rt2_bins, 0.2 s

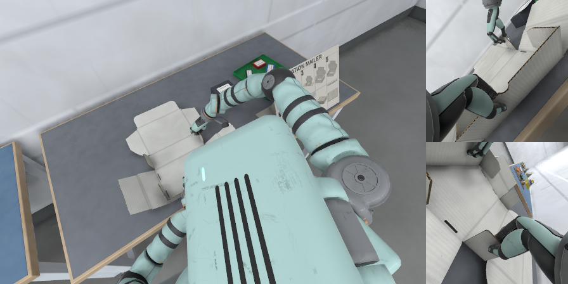R 583 -110 74, 24 -5 -97, 6 100 -4, 0, tips 11 33 104, 16 42 104, 3 43 105. L 372 38 53, 14 -1 -99, -99 4 -14, 0, tips 12 -31 104, 15 -40 103, 4 -40 103. Base. Camera 57 69 842, 49 -23 -84, -49 -87 -5

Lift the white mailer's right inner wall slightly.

0 111 133 129 129 131 107 255 128 128 128 128 128 128 128 128 128 130 128 128 128 128 128 255 128 128 128 128 128 128 128 128 128 128 128 128
